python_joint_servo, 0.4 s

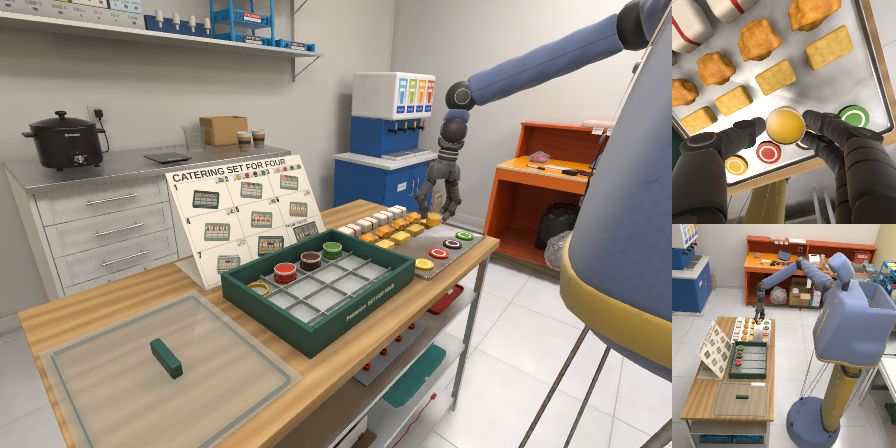R joints 93 73 -118 103 -60 -2 -123, 635 -568 99, 5 8 -100, -47 -88 -9, 45, tips 0 -35 176, 15 33 178, -15 33 178. Torso joints 864. Base. Camera 132 407 471, 65 -67 -37, -71 -71 3
arm.servo_j([1.627, 1.269, -2.067, 1.801, -1.053, -0.042, -2.144])
arm.gripper.move(0.045)
arm.move_thumb(0.000, -0.035, 0.176)
arm.move_index(0.015, 0.033, 0.178)
arm.move_middle(-0.015, 0.033, 0.178)
torso.move(0.864)
base.move(0.000, 0.000, 0.000)

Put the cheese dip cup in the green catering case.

arm.servo_j([1.639, 1.174, -2.034, 1.886, -1.100, -0.070, -1.932])
arm.gripper.move(0.030)
arm.move_thumb(0.000, -0.026, 0.174)
arm.move_index(0.015, 0.027, 0.177)
arm.move_middle(-0.015, 0.027, 0.177)
